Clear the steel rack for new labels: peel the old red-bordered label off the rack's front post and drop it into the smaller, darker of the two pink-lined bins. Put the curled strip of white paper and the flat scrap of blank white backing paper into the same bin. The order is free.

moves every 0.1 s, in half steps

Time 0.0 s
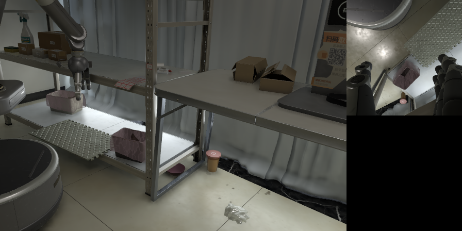C521 R385609604500600500483500599152t500408676i530590678m500590678r470590678e339472549

hold
R509496479502502493500
R523490447506506483500
R531486427509508478500
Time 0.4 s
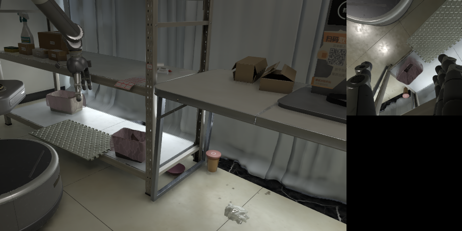C521 R388607596508600503486498599152t500408676i530590678m500590678r470590678e334470546

R532486426508508476500
R523490447506506483500
R508496476502504493500
hold
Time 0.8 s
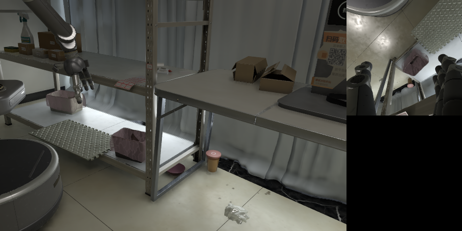C521 R393606587518598506490496599152t500408676i530590678m500590678r470590678e326468540

hold
hold
Ri500503499r500503499
Ri500513494r500513494
Ri500520490r500520490
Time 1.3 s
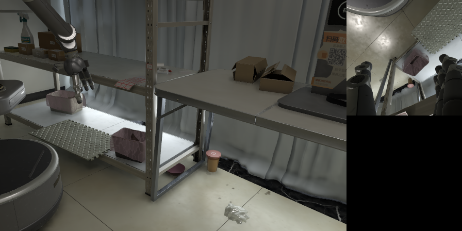C521 R393606587519598506489496599152t500408676i530595677m500590678r470595677e326468540

Ri500527483r500527483
Ri500521485r500521485
Ri500513490r500513490
Ri500507494r500507494
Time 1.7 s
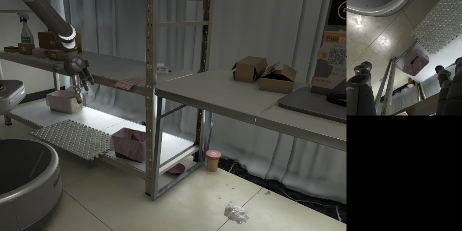C521 R393606587519598506489496599152t500407676i530622660m500590678r470622660e326468540

hold
hold
hold
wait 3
Re494500507
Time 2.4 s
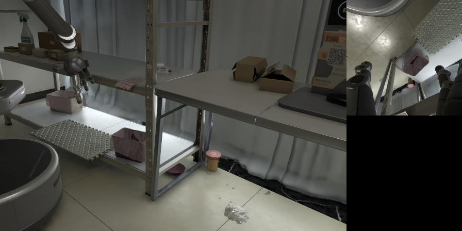C521 R393606587518598506490496599152t500407676i530625657m500590678r470625657e326468540

hold
hold
hold
R502500499e496500506
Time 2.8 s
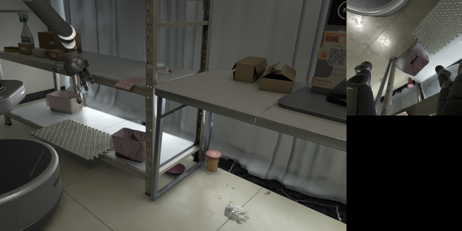C521 R393606587518598506490496599152t500407676i530625657m500590678r470625657e325468541

Re495500508
hold
hold
hold
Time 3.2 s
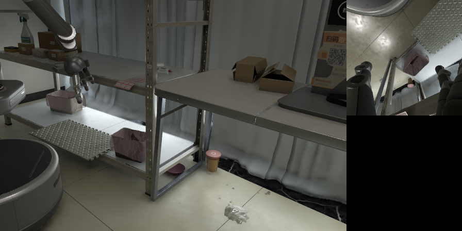C521 R393606587518598506489496599152t500407676i530625657m500590678r470625657e324468542

Re494500507
hold
hold
Re496498506
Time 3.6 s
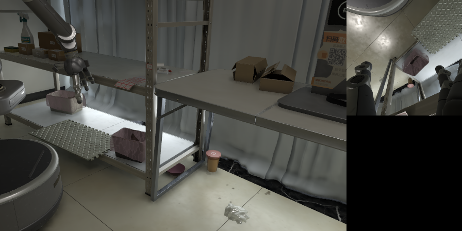C521 R393606587518598506490496599152t500407676i530625657m500590678r470625657e324468543

Rt500502500m500499500
R505496496500500496500t500510500m500490500
R517490487503502490500t500512500m500488500
R527482481506504487500t500510499m500489499
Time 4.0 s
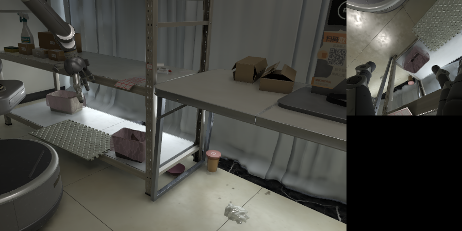C521 R395604586523597507490495599138t500418677i530625657m500579679r470625657e322467541

R536476476506506483500t500509499m500490499
R539474473506508481500t500507500m500489500
R541472472506508481500t500507500m500488500
R543472471505508483500t500507500m500488500
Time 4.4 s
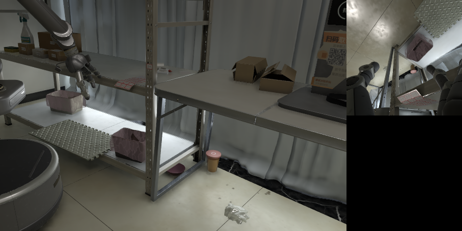C521 R405598580537593510495491599115t500427676i530625657m500565678r470625657e319467534

R543472471503508484500t500507500m500488500
R545472471505508483500t500507499m500488500
R546472470505508483500t500508499m500488500
R546472470505506483500t500509499m500488496
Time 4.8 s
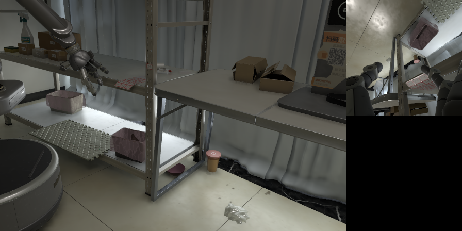C521 R415592573548587511499487599092t500435676i530625657m500550678r470625657e317466530

R547470472504504482500t500509500m500488491
R549470471506500481500t500510500m500487483
R550472473506496483500t500510500m500488486
R548472474506494483500t500510500m500489492
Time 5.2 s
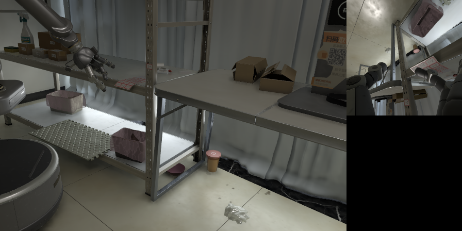C521 R426586568559579516497483598064t500446676i530625657m500533661r470625657e316466528

R545474477506490481500t500512493m500497498
R539478479506488483500t500512488m500496499e507502485
R536480482507486485500t500512484m500498500e512502481
R535480485508484482500t500512488e513502489
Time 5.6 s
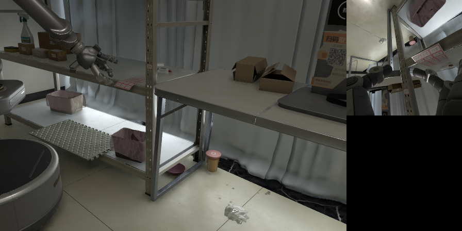C521 R434581564566571525485479597043t500462662i530625657m500529660r470625657e317466525

R533484486506482483500t500509493e514502508
R525490487505484485500t500501503i500499501m500495499r500499501
R522490490508484486500t500493506i500500501m500499500r500500501
R520490490507484485500t500499500m500501500
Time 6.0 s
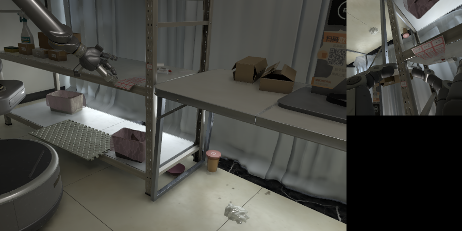C521 R439578562569561538470476592039t500464662i530625657m500526660r470625657e320467529

R519492493505486483500
R519492493506488483500t500504496
R519492493506488483500
R517492494506490481500t500503499i500501499r500501499
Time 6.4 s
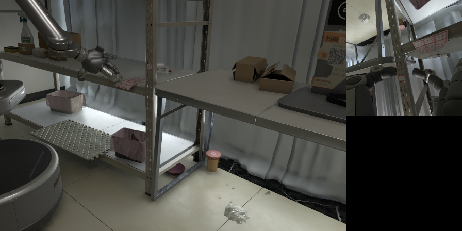C521 R443576561572552546459477588038t500467658i530624658m500528660r470624658e327468539

R517492494507492478500
R518494496507492478500
R518494496505492479500i500502498r500502498
R517492494504494477500t500501500
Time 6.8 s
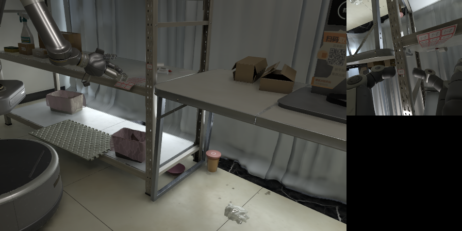C521 R448574560576536554450481584036t500469658i530623659m500528660r470623658e338471549

R517492494504498477500
R519494495504500477500
R519492495504502477500
R521490494503498480500
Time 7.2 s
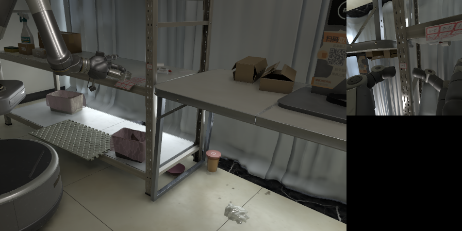C521 R452572559581522555447487584035t500469658i530623659m500528660r470623659e348476554

R525488493503492480500
R529488491503488480500
R528490490504488482500
R526488490502488482500
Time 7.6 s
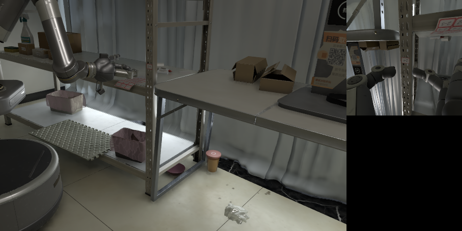C521 R458569557578509562439494579035t500469658i530623659m500528660r470623659e360482553

R527488492502486482500
R523488494503488484500
R519492493501490487500e534522489
R511494496
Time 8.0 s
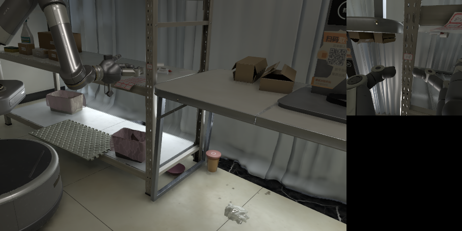C521 R463567556573501568432500573035t500469658i530623659m500528660r470623659e369487550

R504500499501498497500
hold
hold
R507500506500498500500t500501500i500502498m500498500r500502498
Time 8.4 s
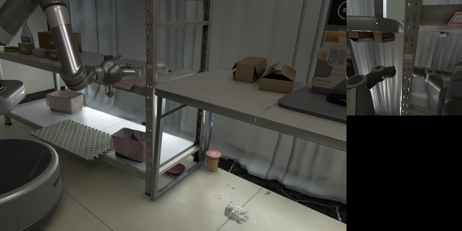C521 R463567556573500569431500573035t500469658i530623659m500528660r470623659e370488549

R514502514500494500500t500510500m500490500
R520502520500490500500t500502499m500497499
R524502523501488502500t500506497i500499500m500490495r500499500
R526502524501488502500t500502500i500503497m500495500r500503498
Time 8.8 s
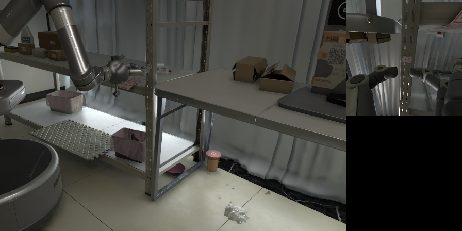C521 R468567561567500574426499567021t500475657i530620661m500520657r470620661e373490550

R527502526501488502500m500497502
R525504527501488502500t500502501m500499502
R524502525502488499500t500504501m500499501
R521502522502490499500t500502499i500503497m500497499
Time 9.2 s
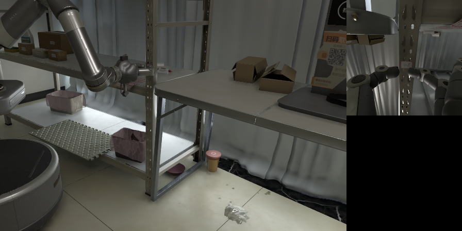C521 R473568567560499580420498560016t500478658i530621660m500518660r470623658e378494550

R516502515500492500500t500507496i500500499m500488494r500498502
R507500508t500502499i500503497m500498499r500501499
Rt500501501i500503497m500504502
Ri500506494
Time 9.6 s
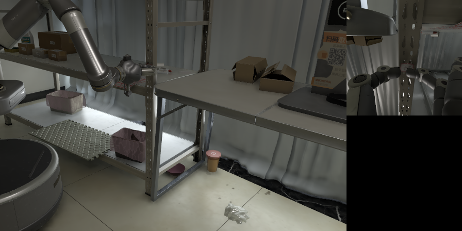C521 R474568568558500582418498558011t500481657i530619662m500515659r470623659e379496550

Rr500502498
hold
R503500501r500503497
R504500505
R505500507
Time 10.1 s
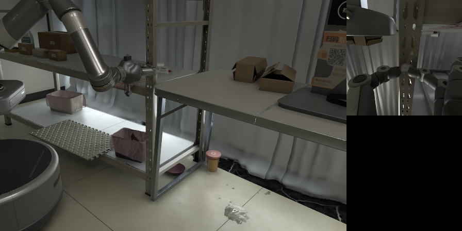C521 R475568569558500582418498558014t500480658i530619662m500518660r470622659e379496550

R504500505
R504500505
R504500505
R504500505
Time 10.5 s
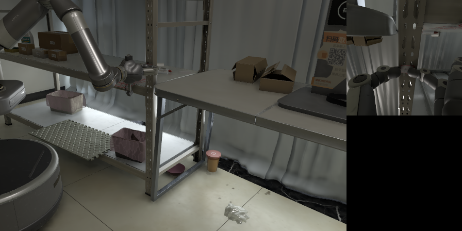C521 R476568570558500582418498558014t500480658i530619662m500518660r470622659e380496551

R504500505
R505500507
R500500500
hold
hold
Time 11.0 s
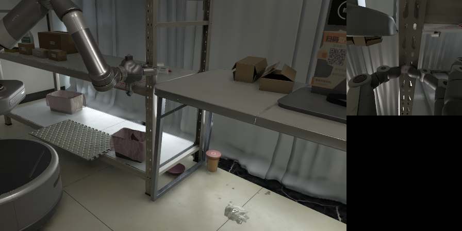C521 R476568570558500582418498558014t500480658i530619662m500518660r470622659e380496551

Rm500499501
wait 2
Rm500500501
R504498505
R505498507
R507500506
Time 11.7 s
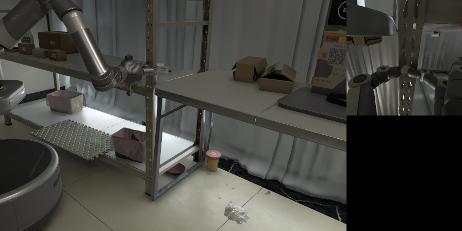C521 R476568570558500582418498558013t500480658i530619662m500517660r470622659e380496551

R507500506
R505500509
hold
Rm500501502
hold
hold
Rt500499501
R506500511
hold
R504500511m500501503
Rt500499502
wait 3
R505498513t500499502
Rm500502504
